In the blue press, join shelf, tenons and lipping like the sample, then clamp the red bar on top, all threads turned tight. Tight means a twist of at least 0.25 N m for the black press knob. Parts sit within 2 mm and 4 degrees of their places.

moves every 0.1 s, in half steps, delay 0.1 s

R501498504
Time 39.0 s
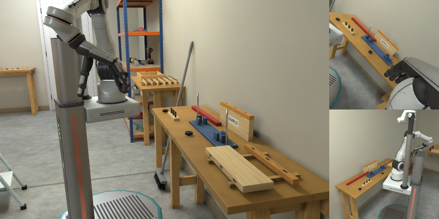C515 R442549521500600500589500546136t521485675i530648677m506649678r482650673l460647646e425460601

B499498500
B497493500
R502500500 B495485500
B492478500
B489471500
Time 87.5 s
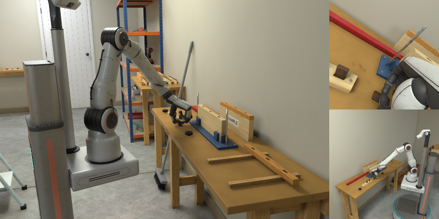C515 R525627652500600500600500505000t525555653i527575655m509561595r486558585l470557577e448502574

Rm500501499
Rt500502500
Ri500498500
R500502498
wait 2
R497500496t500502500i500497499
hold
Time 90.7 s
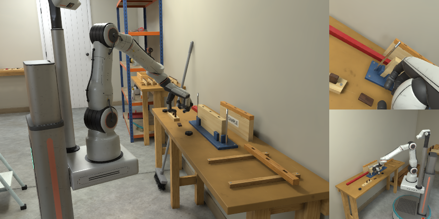C515 R523609648500600501600500505018t524539654i524594656m508561605r486557594l470555585e439498563

R502498484 B502508500
R503498481 B502508500
R503500479 B503509500
R503500479 B503510500
R505498479 B503510500
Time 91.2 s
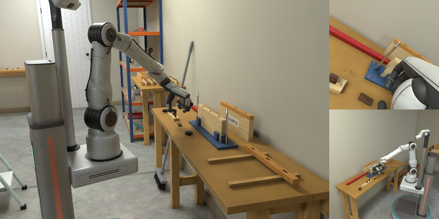C515 R523609647500600501600500505018t524539654i524594656m508561605r486557594l470555585e437498565

R505498475 B503511500
R504498473 B503512500
R505500475 B503512499
R506498473 B504512499
R506498471 B504513500
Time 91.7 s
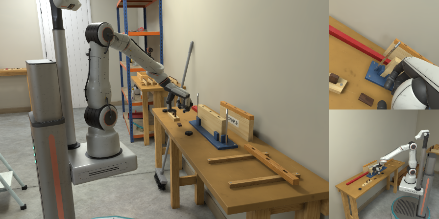C515 R523609648500600501600500505018t524539654i524594656m508561605r486557594l470555585e433498568

R506498473 B504514500
R506500471 B504514500
R506500469 B504514500
R506498467 B504515500
R506498467 B504515500
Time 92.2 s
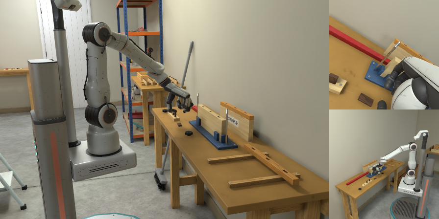C515 R523609647500600501600500505018t524539654i524594656m508561605r486557594l470555585e429497572

R506498469 B504515500
R508498467 B504516500
R508500467 B505516499
R507500465 B505516499
R507498465 B505516500
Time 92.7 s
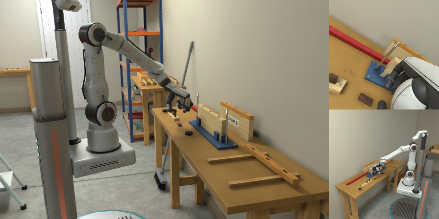C515 R523609647500600501600500505018t524539654i524594656m508561605r486557594l470555585e424497577

R506498467 B504517500
R507498465 B504517500
R508500467 B505517500
R507500465 B505516500
R508500467 B505516500
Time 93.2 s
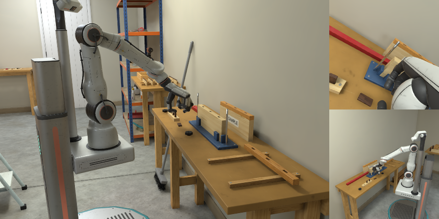C515 R523609647500600501600500505018t524539654i524594656m508561605r486557594l470555585e418498583

R507498465 B504516500
R507498465 B504517499
R505498465 B505517499
R506498467 B505516500
R508500469 B504515500
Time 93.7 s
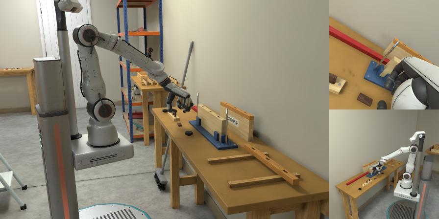C515 R523609647500600501600500505018t524539654i524594656m508561605r486557594l470555585e412498591

R508500467 B504516500
R506500467 B504516500
R506498469 B505515500
R508498469 B504514500
R508500471 B504514500
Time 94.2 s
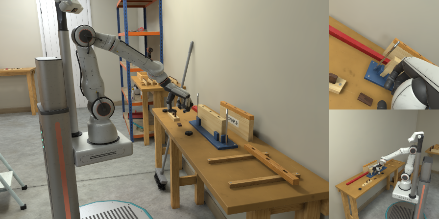C515 R523609647500600501600500505018t524539654i524594656m508561605r486557594l470555585e407498600

R504500471 B504514499
R504498473 B504513499
R506498473 B504513500
R506498473 B503512500
R505500475 B503512500
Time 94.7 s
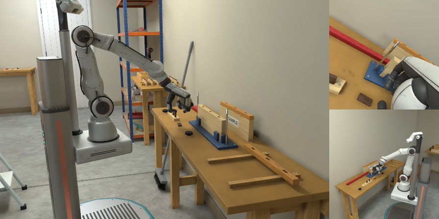C515 R523609647500600501600500504018t524539654i524594656m508561605r486557594l470555585e404499608

R503500477 B503511500
R505500479 B503511500
R505498479 B503510500
R503498479 B503509500
R503500481 B502508500
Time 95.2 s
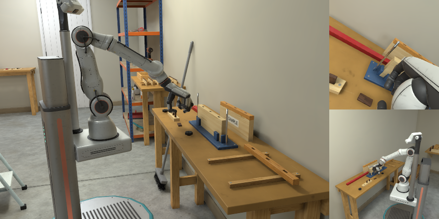C515 R523609647500600501600500504018t524539654i524594656m508561605r486557594l470555585e401499615

R504500483 B502508500
R502500484 B502507500
R502498488 B502507500
R502500488 B502506500
R503500490 B501505500
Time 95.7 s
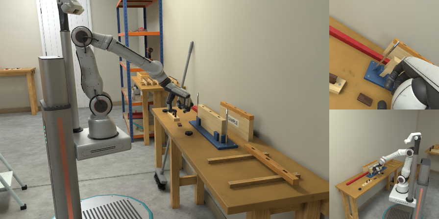C515 R523609647500600501600500504018t524539654i524594656m508561605r486557594l470555585e400499621

R503500490 B501504500
R501498492 B501503500
R501498494 B501503499
hold
R500500498
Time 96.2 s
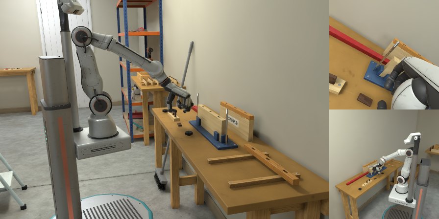C515 R523609647500600501600500504018t524539654i524594656m508561605r486557594l470555585e399499623

hold
R500500498
hold
hold
R498496500508498501500
R498496502518498502500
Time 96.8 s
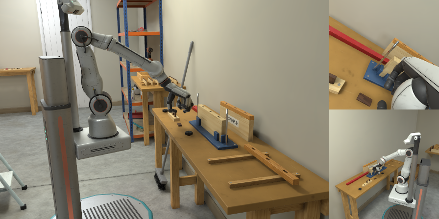C515 R523609647500600501600500504018t524539654i524594656m508561605r486557594l470555585e399499623

R498502502522498501500
R498512502523498503500
R500516502523498503500
R500516502524498501500
R498518502526498500500
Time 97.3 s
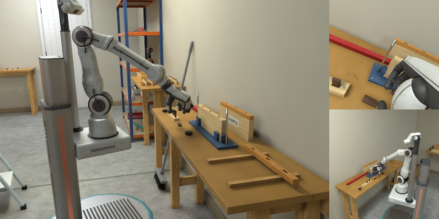C515 R523610649498598519600501507018t524539654i524594656m508561605r486557594l470555585e401498626

R498520502529496502500
R500524502531496504500
R502524502529498502500
R500522500522498501500
R500516498514498500500
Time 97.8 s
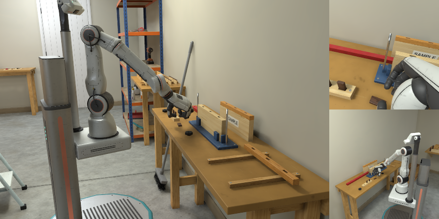C515 R523616651495590544600501510018t524539654i524594656m508561605r486557594l470555585e413497627

R500506498506500499500
R500500500
hold
hold
hold
